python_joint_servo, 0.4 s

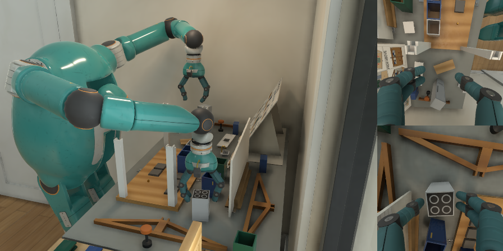R joints 84 47 -83 76 -89 76 36, 539 -191 56, 1 0 -100, -98 -18 -1, 61, tips 0 -40 146, 12 39 147, -12 39 147. L joints 101 81 -83 119 -74 84 -121, 381 250 225, 0 0 -100, -100 -1 0, 58, tips 0 38 146, 12 -36 146, -12 -37 147. Torso joints 487. Base. Camera 759 -970 584, -29 89 -35, 95 31 -1
right.servo_j([1.466, 0.828, -1.448, 1.331, -1.556, 1.319, 0.626])
right.gripper.move(0.061)
right.move_thumb(0.000, -0.040, 0.146)
right.move_index(0.012, 0.039, 0.147)
right.move_middle(-0.012, 0.039, 0.147)
left.servo_j([1.759, 1.409, -1.453, 2.082, -1.292, 1.462, -2.107])
left.gripper.move(0.058)
left.move_thumb(0.000, 0.038, 0.146)
left.move_index(0.012, -0.036, 0.146)
left.move_middle(-0.012, -0.037, 0.147)
torso.move(0.487)
base.move(0.000, 0.000, 0.000)

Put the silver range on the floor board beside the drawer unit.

right.servo_j([1.466, 0.828, -1.448, 1.332, -1.557, 1.320, 0.626])
right.gripper.move(0.051)
right.move_thumb(0.000, -0.034, 0.145)
right.move_index(0.012, 0.034, 0.146)
right.move_middle(-0.012, 0.034, 0.146)
left.move_index(0.012, -0.037, 0.146)
left.move_middle(-0.012, -0.037, 0.146)
